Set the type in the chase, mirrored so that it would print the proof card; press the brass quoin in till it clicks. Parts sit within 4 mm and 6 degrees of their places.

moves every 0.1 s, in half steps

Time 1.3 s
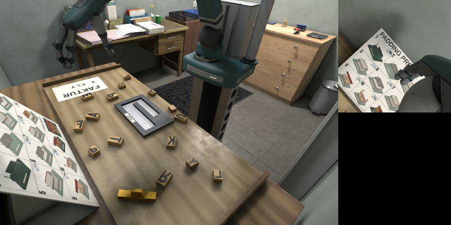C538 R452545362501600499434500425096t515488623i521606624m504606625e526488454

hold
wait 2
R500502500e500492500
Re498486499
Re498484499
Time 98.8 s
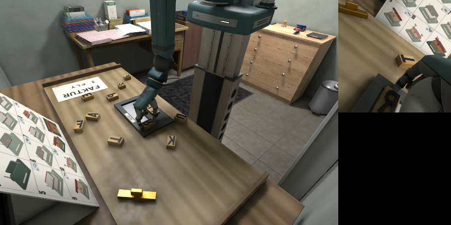C538 R483621389511599489422502437030t515516624i515577625m506545564e500481419

R501504498
hold
hold
Rt500503500i501496500
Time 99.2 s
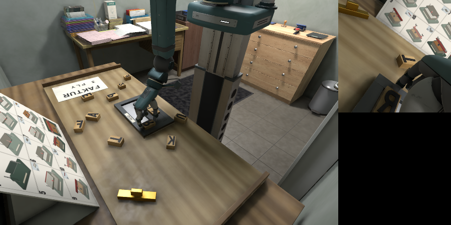C538 R483621388511599489423502437030t515516624i515577625m506545564e500481419

Rt500501500i500500501
R500500500t500498500i500502500
R501498498t500496500i500505500
R501496498t500494500i500507499m500499502
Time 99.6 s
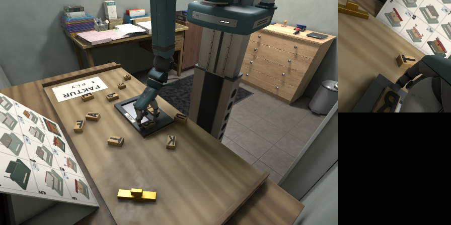C538 R483621388511599489423502437034t514513624i515580625m506545564e500481419

R502490501m500499505
R511476505495498504500t501498500i500503500m500500506
R528464512490492510500m500500506
R565472530486482520500m500500505
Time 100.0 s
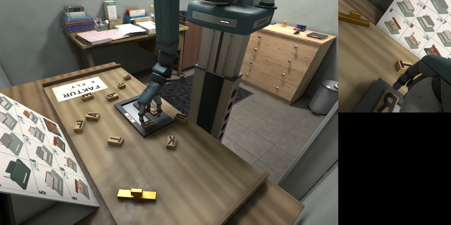C538 R487615390506599484425494434039t515510624i515584625m506544571e501477419

R598486545487472525500
R613498551501466516500m500500502
R610504549517466504500
R583508538524472497500
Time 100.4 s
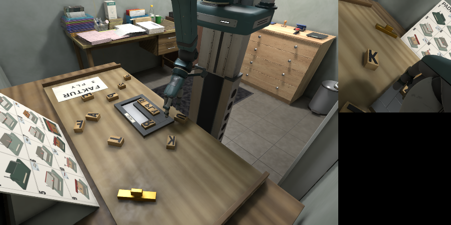C538 R507614400500599487442490419039t515510624i515584625m506544574e509480412

R552508523522482493500
R525504510513490495500
R509502501
hold
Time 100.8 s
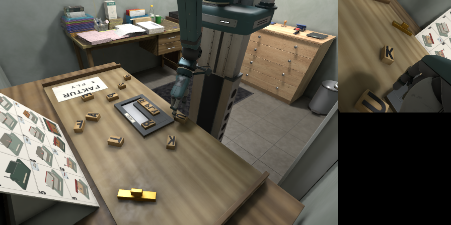C538 R514616403503600498449500414039t515510624i515584625m506544574e513478411

hold
hold
hold
R507516497500498500500t499505500i500495500
R513534495501496498500
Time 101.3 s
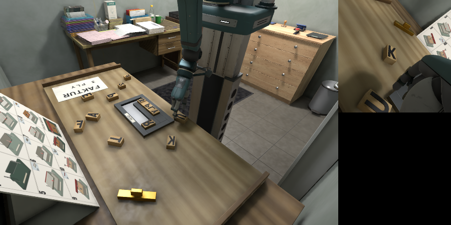C538 R515618403504600498450500414036t515512624i515582625m506544574e513479410

R513540495t500504500i500495500
R508536496500498500500t500504500i500495500
R503522499i500495500
Rt500503500i500495500
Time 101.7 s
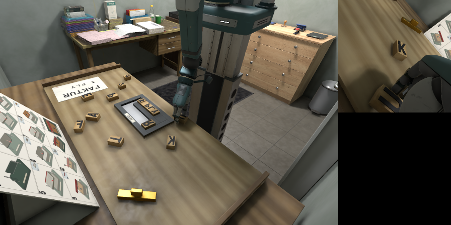C538 R516624402504600498451500413029t515516624i515577625m506544574e514487408

Rt500504500i500495500
Rt500504500i500495500
Rt500504500i500495500
Rt500504500i500495500
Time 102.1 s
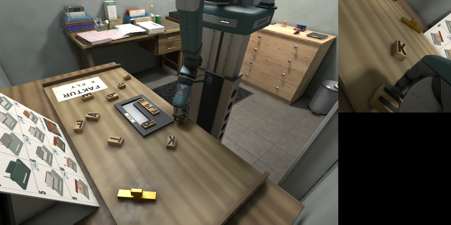C538 R516624402504600498451500413023t515520624i515571625m506544574e514487408

Rt500504500i500495500
Rt500504500i500495500
Rt500504500i500494500
Rt500504500i500494500
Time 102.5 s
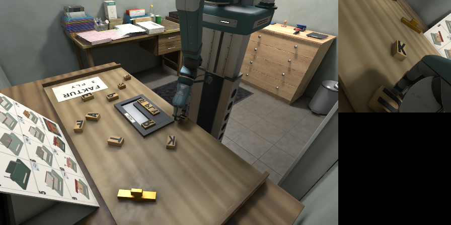C538 R516624402504600498451500413016t515524625i515566626m506544574e514487408

Rt500502499i500497499
Rt501506499i501494498m500500498
Ri501494498m500500497
Rt501508498i501493498
Rm500500497
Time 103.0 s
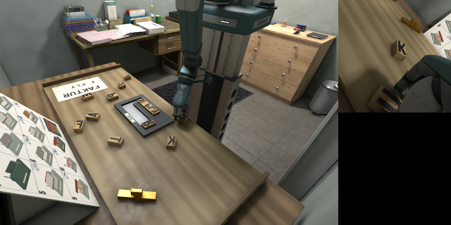C538 R516624402504600498451500413015t515524624i515565625m506544571e514487408

R500500500498502499500t500508499m500500497
R504500501495510494500t500507499m500500497
R508500503490522486500
R508502506486530481500m500500497
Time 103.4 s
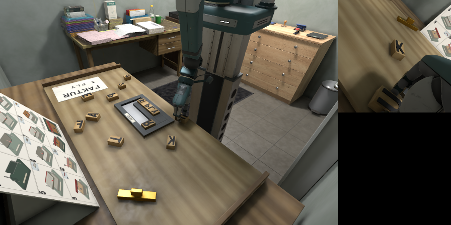C538 R518624402509599494444500417015t515524624i515565625m506544568e514488407

R507502505483536479500
R507502505480538476500
R505502506477536477500m500501498
R503502507475536480500
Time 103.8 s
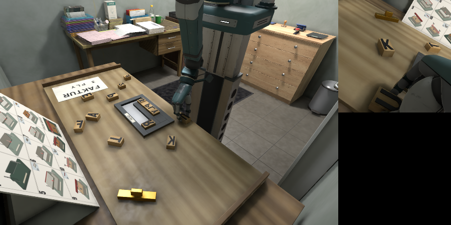C538 R519624403521595475424500435015t515524624i515565625m506544566e513494407

R502504508472534481500
R501504506474528485500
R501502506479522488500
R499502504488512492500
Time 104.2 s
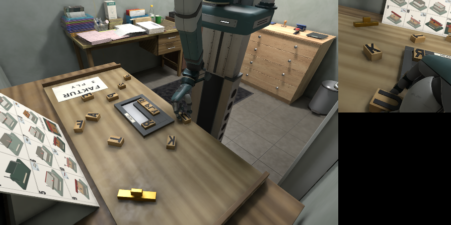C538 R520624403525585454412500453016t515524624i515565625m506545565e512503407

hold
R500500500
hold
hold
